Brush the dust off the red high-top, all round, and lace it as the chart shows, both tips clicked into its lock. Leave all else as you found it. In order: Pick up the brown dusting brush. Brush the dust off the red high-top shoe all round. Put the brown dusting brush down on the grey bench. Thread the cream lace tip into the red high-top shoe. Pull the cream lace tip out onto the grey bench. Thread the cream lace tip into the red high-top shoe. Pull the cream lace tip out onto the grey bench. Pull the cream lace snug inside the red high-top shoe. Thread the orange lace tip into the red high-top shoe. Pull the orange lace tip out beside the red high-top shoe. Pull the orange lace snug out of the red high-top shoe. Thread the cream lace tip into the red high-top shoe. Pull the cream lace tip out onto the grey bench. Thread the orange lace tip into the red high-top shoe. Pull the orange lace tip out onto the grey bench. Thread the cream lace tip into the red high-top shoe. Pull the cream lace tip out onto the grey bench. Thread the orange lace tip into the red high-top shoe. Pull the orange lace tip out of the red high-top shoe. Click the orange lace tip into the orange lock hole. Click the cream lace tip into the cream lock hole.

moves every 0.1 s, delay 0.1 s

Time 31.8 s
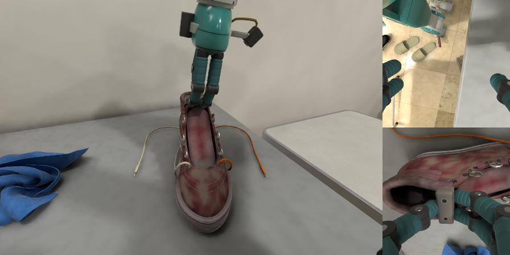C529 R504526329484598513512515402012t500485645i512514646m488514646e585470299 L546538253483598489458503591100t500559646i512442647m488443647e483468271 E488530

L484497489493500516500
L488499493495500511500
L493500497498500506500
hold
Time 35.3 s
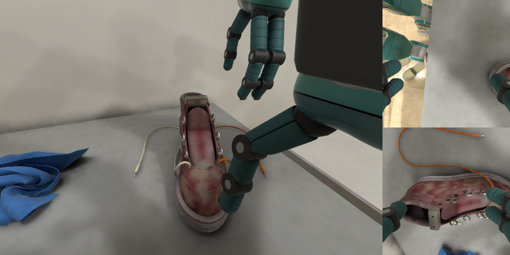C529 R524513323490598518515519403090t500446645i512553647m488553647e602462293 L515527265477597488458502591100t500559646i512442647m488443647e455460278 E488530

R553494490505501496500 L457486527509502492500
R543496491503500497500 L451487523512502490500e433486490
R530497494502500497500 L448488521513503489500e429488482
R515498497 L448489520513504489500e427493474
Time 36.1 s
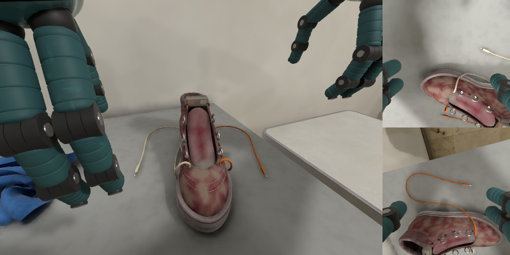C529 R550511318496597525515526405090t500446645i512553647m488553647e622456277 L478516286503598518464485592100t500559646i512442647m488443647e403453265 E488530

hold
hold
hold
E499502
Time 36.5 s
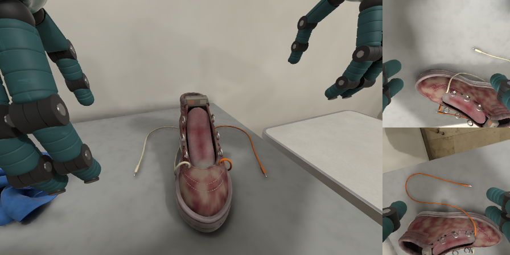C529 R550511318496597525515526405090t500446645i512553647m488553647e622456277 L474516287505598521464482592100t500559646i512442647m488443647e398453261 E488530

E491519
E477548
E463578
E455595
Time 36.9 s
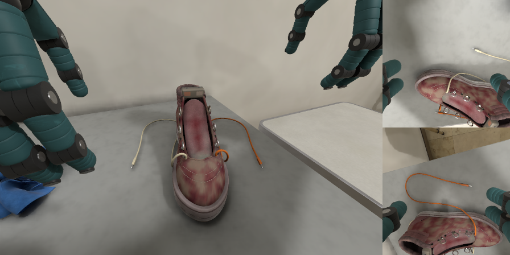C533 R547509321495597525518526405090t500446645i512553647m488553647e620454281 L473514287504598521461482590100t500559646i512442647m488443647e397452259 E486533

E458590
E470563
hold
hold
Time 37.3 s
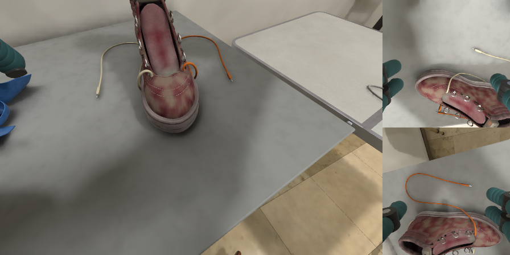C554 R530502332491597524534526410090t500446645i512553647m488553647e609447306 L463507286501598521446482582100t500559646i512442647m488443647e394445245 E476555

hold
hold
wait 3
B496501500
B486504500
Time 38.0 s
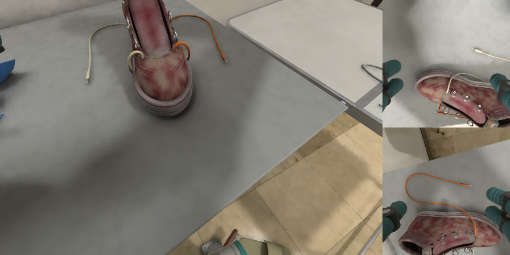C557 R528502333490597524537526410090t500446645i512553647m488553647e607446309 L462507286500598521444482581100t500559646i512442647m488443647e393444243 E475557

B475507500
B464509500
B454511500
B446514500
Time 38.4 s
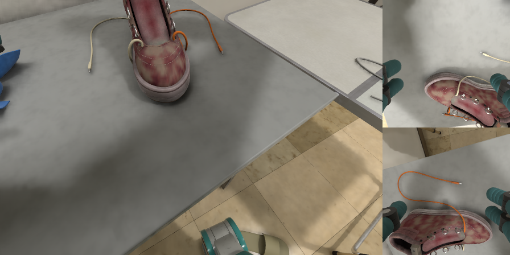C557 R528502333491597523537525410090t500446645i512553647m488553647e608446309 L462507286500598521444483581100t500559646i512442647m488443647e394444243 E475557

L500500499 B441515500
B438516499
B437516499
B437516500
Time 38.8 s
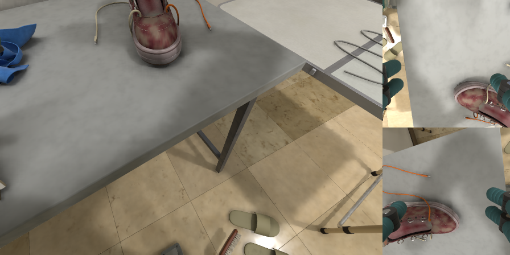C557 R528502333491597524537525410090t500446645i512553647m488553647e608446306 L462507286500598521444482581100t500559646i512442647m488443647e394444240 E475557

B439516500
B444515500
B451513500
B460510500
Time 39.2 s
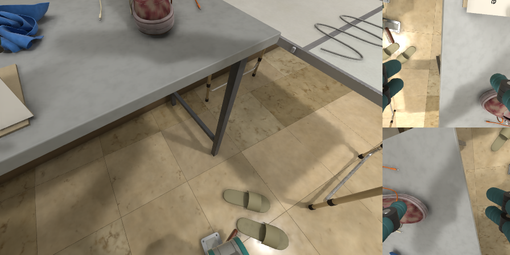C557 R528501333490597524537526411090t500446645i512553647m488553647e607447310 L462506286500598522444482581100t500559646i512442647m488443647e393444244 E475557

B471507500
B482504500
hold
hold
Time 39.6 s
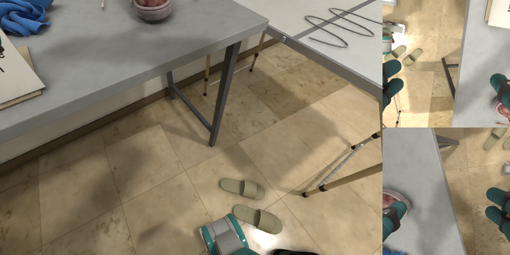C557 R528501333490597524536526411090t500446645i512553647m488553647e607447310 L462506286500598522444482581100t500559646i512442647m488443647e393444244 E475557

hold
hold
hold
hold
